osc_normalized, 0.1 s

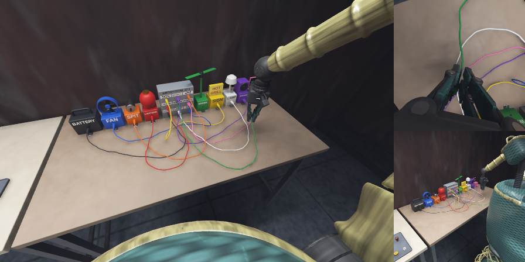R 646 -402 117, 2 -2 -100, 43 90 -1, 11. Base. Head -13 44. Camera 130 -18 591, 70 -16 -70, -22 -98 0

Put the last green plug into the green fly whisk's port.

[0.052, 0.086, -0.025, 0.007, -0.005, 0.112, 1.00, 0.000, 0.000, 0.000, 0.000, 0.000]
